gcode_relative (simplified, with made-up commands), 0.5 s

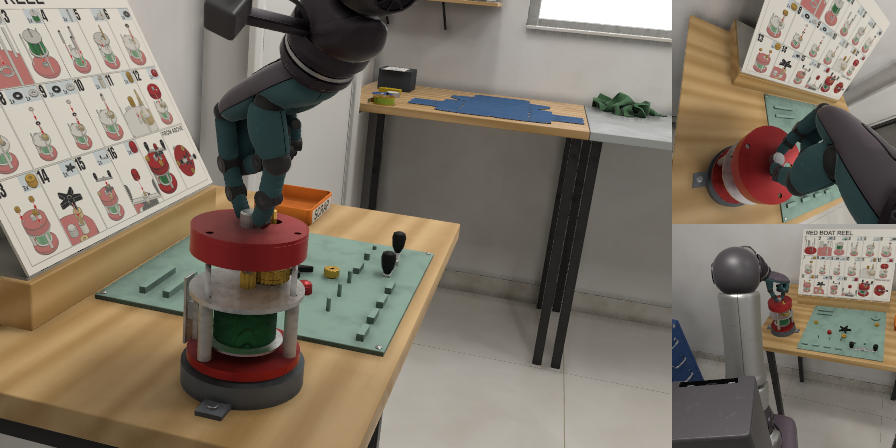R 595 -75 155, -1 -4 -100, 60 -80 3, 5, tips 15 32 124, 16 60 125, 6 45 63, -11 42 56, -22 42 51. Base. Camera 588 554 339, -10 -95 -29, -99 8 8

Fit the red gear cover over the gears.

G91 G1 X0.1 Y0.4 Z-12.3 A0.0 B0.0 C0.0 S0.0
